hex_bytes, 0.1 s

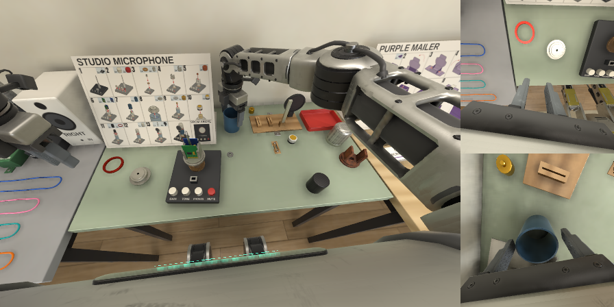R 6 414 470, 0 100 0, 59 0 -81, 90. L -368 285 181, 0 100 0, 99 0 -16, 30. Base. Head -6 55. Camera 476, 0 82 57, 100 0 0

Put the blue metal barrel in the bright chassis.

7FE8007F98008008008C0800800800800800800B96800800800800800
